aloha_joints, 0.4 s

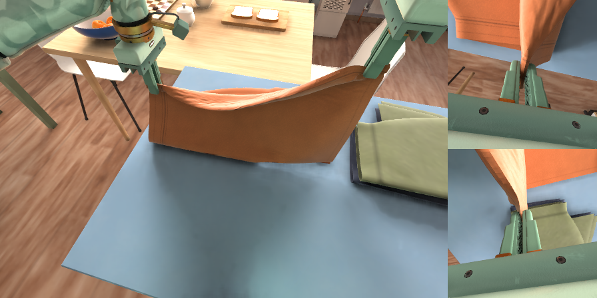R joints 125 49 -92 104 -118 125 -63, 494 -243 264, 1 -1 -100, 97 -25 2, 3. L joints 100 29 -81 80 -134 119 -94, 594 161 147, 1 -1 -100, -97 25 -1, 9. Torso joints 231. Base. Head 0 55. Camera 186 0 474, 57 0 -82, 0 -100 0
[1.754, 0.500, -1.417, 1.394, -2.339, 2.075, -1.642, 0.08, 2.173, 0.859, -1.605, 1.812, -2.054, 2.188, -1.108, 0.03, 0.231, 0.000, 0.000, 0.000, 0.000, 0.961]

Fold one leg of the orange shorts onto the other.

[1.733, 0.474, -1.418, 1.344, -2.350, 2.033, -1.646, 0.06, 2.111, 0.850, -1.625, 1.762, -2.090, 2.111, -1.118, 0.00, 0.231, 0.000, 0.000, 0.000, -0.001, 0.960]
